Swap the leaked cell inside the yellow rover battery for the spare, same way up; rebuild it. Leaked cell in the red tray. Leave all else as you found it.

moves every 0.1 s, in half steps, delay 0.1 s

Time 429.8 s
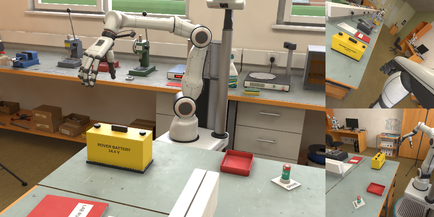C519 R432611662500600500448501414136t521485675i530648677m506649678r482650673l460647646e547563695

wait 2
Ri501500500m501500500r500485502l500497502
Ri503500500m502500500r501441491l502469509
Rm503500500r502416458l509424494
Ri503501500r503429424l511414454
Rr501468434l507445436
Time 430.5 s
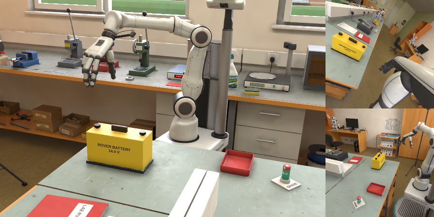C519 R432611662500600500448501414136t521485675i533649677m508649678r484562630l468570638e547563695

Rr501494465l501486451
Rl499502478
Ri500499500r501500497l501501492
R500496500t500506502i500494501m500494500l501500495
R500492500t500511502i500489501m500488500
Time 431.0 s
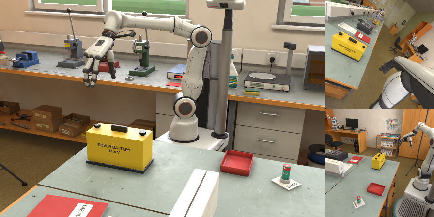C519 R432610662500600500448500414136t521485675i534642679m509648678r486557594l470555586e547563695

R500490500t500511501i500493499m500488500
R500490500t500511500m500488500
Rt500509499i500494498m500488500
Rt500511500i500489500m500488500
Rt500511500i500488500m500488500
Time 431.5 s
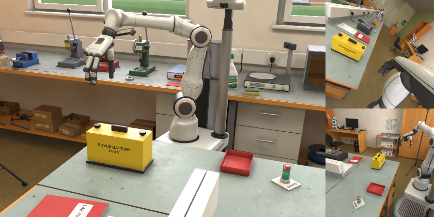C519 R432609662500600500448500414103t522504677i534629678m509627678r486557593l469555584e547563695

Rt500512500i500487500m500488500
Rt500511500i500488500m500488500
Rt500510500i500488500m500488500
Rt500510500i500488500m500488500
Rt500510500i500488500m500488500
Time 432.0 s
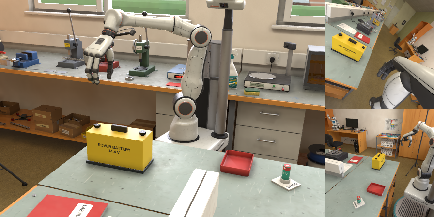C519 R432609662500600500448501414067t522520677i534609678m509608678r486557593l469555584e546563695

R500496500t500509500i500488500m500488500
R500488500t500510500i500488500m500490500e500490500
R500478500t500510500i500495500m500495500e500478500
R500470500t500510500i500496500m500497500e502468501
R500462500t501511498i499493499m500493498r500501499l501500499e500462500
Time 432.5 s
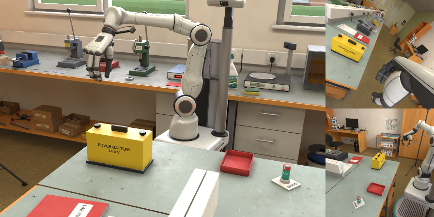C519 R432604662500600500448500414038t522536677i534595678m509595678r486557593l469555584e546559695

R502452501t500501500i500498500m500499500r500501500l501500500e500460500
R502450501t500505499i500497499m500498499e500460500
R500452500t499498501i501503501m500503501r500500501e500460500
R500458500i500502500e498460499
R500462500e500460500
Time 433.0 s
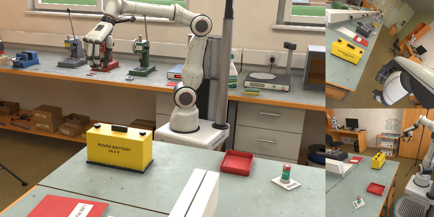C519 R433592662500600500448500414032t522540677i534593678m509593678r486557594l470555584e546548695

R500462500e500460500
R500458500e500460500
R500458500e500460500
R500462500e500460500
R500462500e500460500
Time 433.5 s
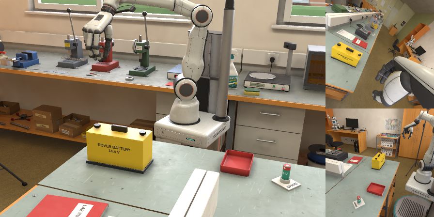C519 R432581662500600500448501414033t521539677i533594678m509594678r486557594l470555585e546537695

R500460500e500460500
R500458500e500460500
R500460500e500460500
R500460500e500460500
R500460500e500460500
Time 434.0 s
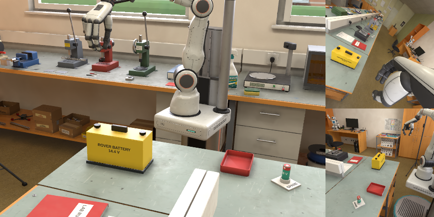C519 R432570662500600500448501414033t521539677i533594678m509594678r486557594l470555585e546526695

R500462500e502460501
R501460498e502458501
R503456499e500458500
R502458501e500460500
R499460502e500460500
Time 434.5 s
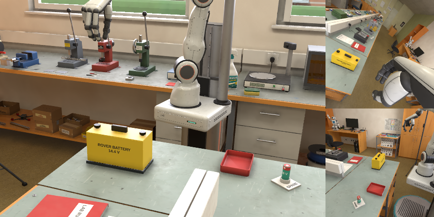C519 R433559662500600500448501414033t521539677i533594678m509594678r486557594l470555585e546514695

R500464500e500460500
R500470500e503460499
R500480500e503470499
hold
hold
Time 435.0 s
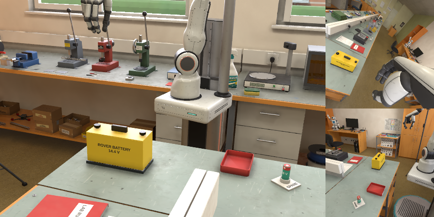C519 R432552662500600500448501414033t521539677i533594678m509594678r486557594l470555585e547506695

hold
hold
hold
hold
B500492500
B499477500
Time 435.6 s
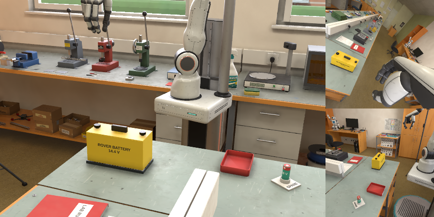C519 R432552662500600500448500414033t521539677i533594678m509594678r486557594l470555585e546506695

B498461500
B497452500
B497451500
B498457500
R504498498 B498469500
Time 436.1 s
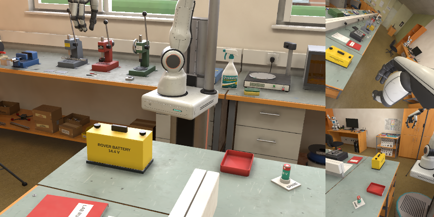C519 R412552676500600500448500414033t521539677i533594678m509594678r486557594l470555585e526506708

B499486500
hold
hold
hold
hold
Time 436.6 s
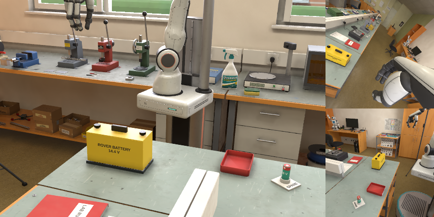C519 R410552677500600500448501414033t521539677i533594678m509594678r486557594l470555585e523506710

hold
hold
hold
R505510484500502500500
R510522467500504500500
R517534447500506500500
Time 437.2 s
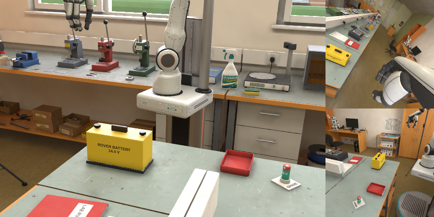C519 R410554675501600500447501415033t521539677i533594678m509594678r486557594l470555585e525507711

R522542436499508502500
R527552423499510502500
R530558413499512502500
R532560407499512502500
R533560406496512502500
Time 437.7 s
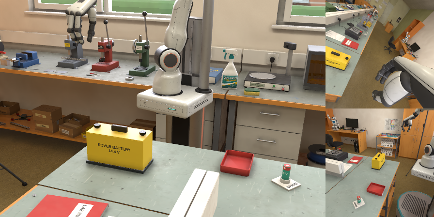C519 R416567655501600502440502420033t521539677i533594678m509594678r486557594l470555585e529508718

R531562405496512502500
R530562406496512502500
R532564407497512501500
R532562407497512501500
R531562405496512502500
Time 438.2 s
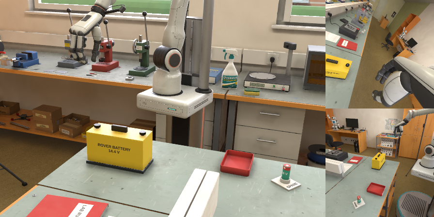C519 R424585630501600502431502428033t521539677i533594678m509594678r486557594l470555585e521507721

R533562406496512502500
R533562406497512501500
R532562407496510500500
R530560411495510501500
R527556419496510502500
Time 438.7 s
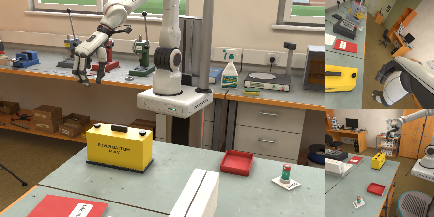C519 R432602604501600501423502436033t521539677i533594678m509594678r486557594l470555585e508505709

R525548426497510501500
R522544436497508501500
R518536446497506501500
R516528458497506501500
R510518471
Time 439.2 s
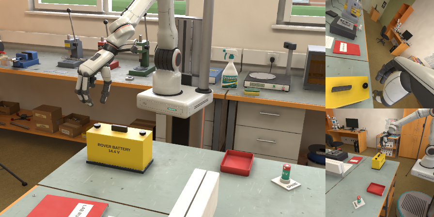C519 R438614586500600501418501443033t521539677i533594678m509594678r486557594l470555585e501507694

R507514481498502499500
R503506488
R503504495
hold
hold
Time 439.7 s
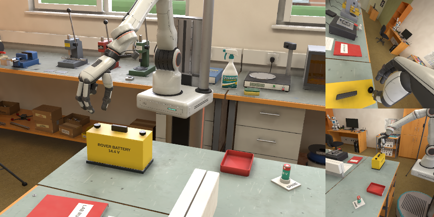C519 R439617582500600500417500444033t521539677i533594678m509594678r486557594l470555585e500508691

R499498502
R499498502500502500500
hold
hold
hold
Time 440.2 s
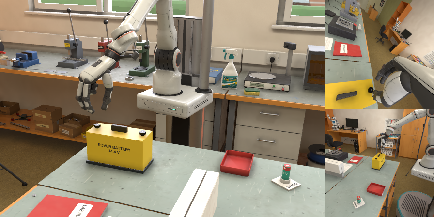C519 R439617582500600500417500445033t521539677i533594678m509594678r486557594l470555585e500508690

hold
R501498503
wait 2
R500498504500516500500
R498500503500536500500
R499504502500554500500
R498506499502570501500
R498506499502584501500
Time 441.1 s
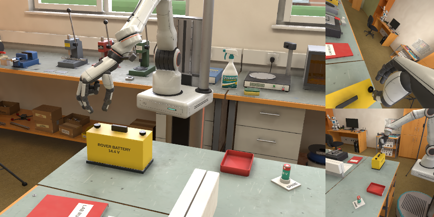C519 R439617582500600500402500480033t521539677i533594678m509594678r486557594l470555585e500509683

R497506501502594501500
R497506501503598499500
R497508501503600499500
R497510501503600499500
R496508502503602499500
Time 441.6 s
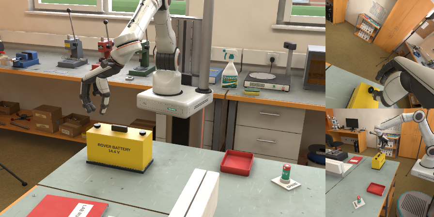C519 R438619582499600499425500567033t521539677i533594678m509594678r486557594l470555585e494522659

R498508503504600498500
R496508502502600497500
R496510502501600498500
R496510502499600497500
R496508502499596497500
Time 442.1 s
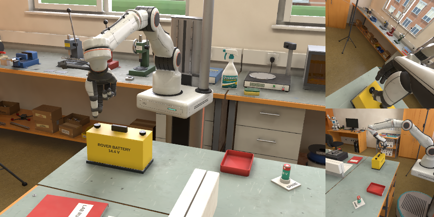C519 R438621582499600500511500599033t521539677i533594678m509594678r486557594l470555585e481543642

R495506504499592497500
R498506503498582496500
R498504503498570496500
R498502503498560499500
R496502502498548499500
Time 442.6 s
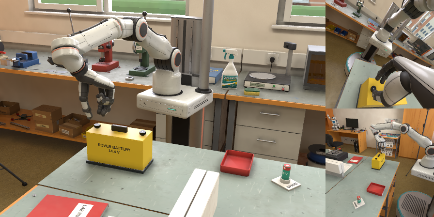C519 R438622582499600502574499567033t521539677i533594678m509594678r486557594l470555585e470549643

R499500502497534498500
R499500502497524498500
R499498502497516498500
R498498503498510499500
hold
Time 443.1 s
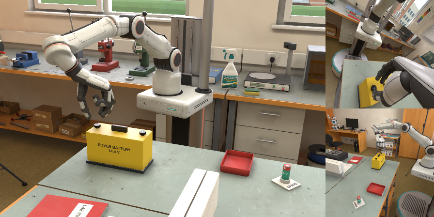C519 R437623582500600501587499549033t521539677i533594678m509594678r486557594l470555585e467547646

hold
hold
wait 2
R506514501
R510530499497500501500
R510532499
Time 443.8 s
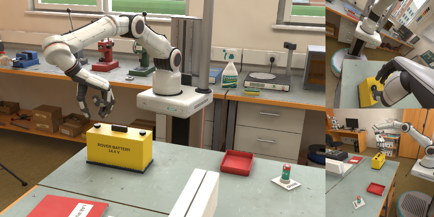C519 R438625581500600501587499549033t521539677i533594678m509594678r486557594l470555585e468547646

R503524502
R501518503
R499510502
R501502503
R501500503
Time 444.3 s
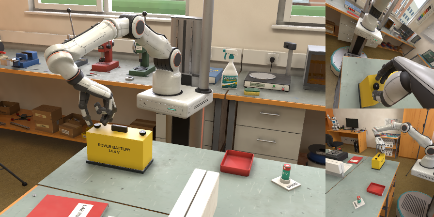C519 R439631581500600500587500549033t521539677i533594678m509594678r486557594l470555585e468547646

hold
hold
hold
R501502503
R501504503
R501506503
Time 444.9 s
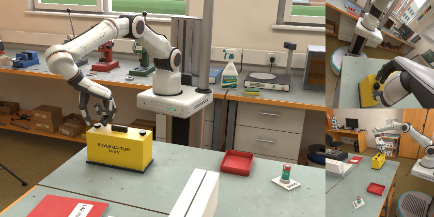C519 R439632581500600500587500549033t521539677i533594678m509594678r486557594l470555585e468547646

R501506503
R501506503
R499504502
R499504502
R501498503
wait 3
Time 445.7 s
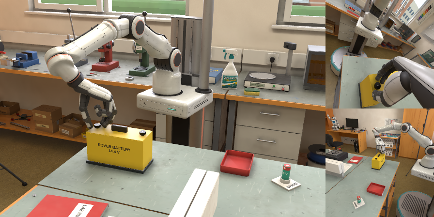C519 R439633581500600500587500549033t521539677i533594678m509594678r486557594l470555585e468548646

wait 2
Rt500505500i500497500m500496500
R499498502t500506500i500491500m500495500
Ri500491500m500495500
Rt500505500i500496500m500495500
Rt500500499m501500500
Rt501515495i499493497m500494497r500500498l500500498
